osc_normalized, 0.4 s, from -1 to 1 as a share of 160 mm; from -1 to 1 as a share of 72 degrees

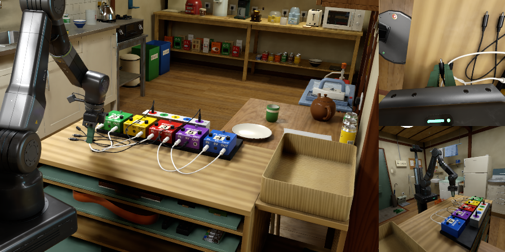R 472 147 66, -7 12 -99, 84 55 1, 11. Base. Camera -536 -970 720, 77 52 -37, 57 -82 5

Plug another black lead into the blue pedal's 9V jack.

[0.084, -0.579, 0.109, 0.009, 0.007, -0.171, 0.99, 0.000, 0.000, 0.000]
